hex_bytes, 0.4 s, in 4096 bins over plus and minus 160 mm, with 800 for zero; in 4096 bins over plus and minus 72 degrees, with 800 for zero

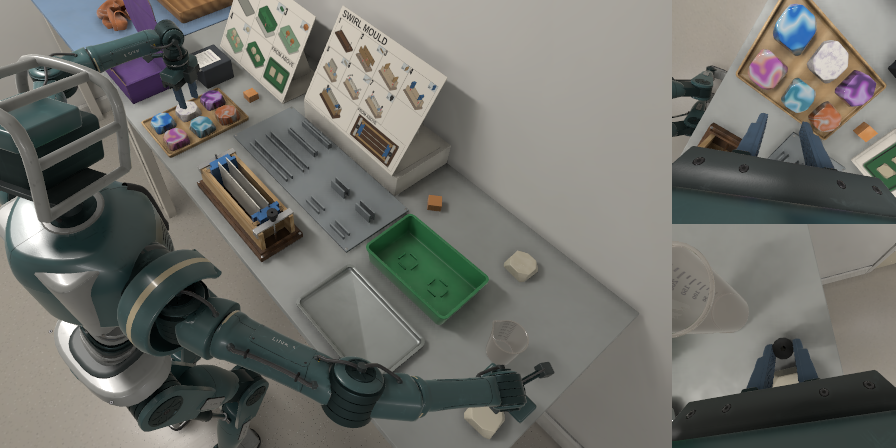R 374 1066 345, 32 91 26, 62 1 -79, 25. L -430 942 1167, 1 100 0, 44 0 90, 45. Base. Camera 1087, 0 80 60, 100 -1 0

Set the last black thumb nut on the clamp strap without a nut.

8647F37408048007F9FF480080080080080080096E800800800
